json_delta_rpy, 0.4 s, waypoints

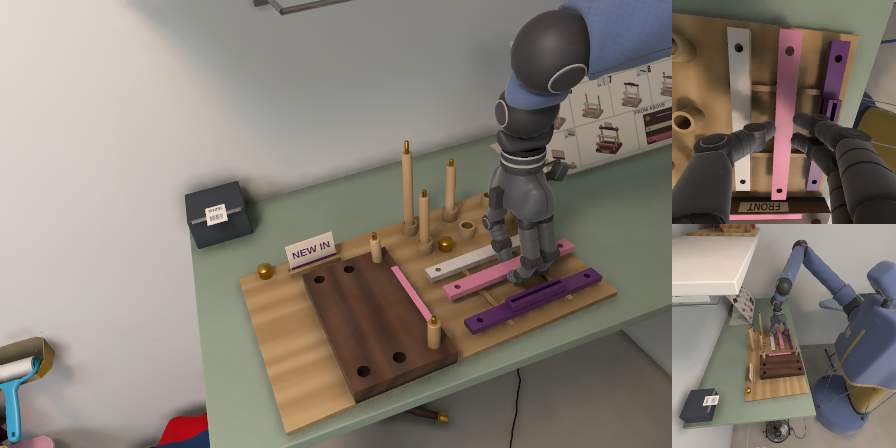R 596 -122 55, -7 -2 -100, -98 -19 7, 19, tips 0 -21 176, 15 20 178, -15 20 178. Base. Camera 90 203 607, 78 -7 -62, -19 -97 -12

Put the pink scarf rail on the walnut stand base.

{"arm": {"position": {"x": -10.1, "y": 40.4, "z": 37.6}, "rotation": {"roll": 1.8, "pitch": 0.1, "yaw": 25.9}, "grip": 0.03, "thumb": {"thumb_x": 0.0, "thumb_y": 14.7, "thumb_z": -5.4}, "index": {"index_x": 0.0, "index_y": -10.8, "index_z": -3.1}, "middle": {"middle_x": 0.0, "middle_y": -10.9, "middle_z": -3.7}}, "base": {"forward": -0.1, "left": 0.0, "turn_left": 0.0}}
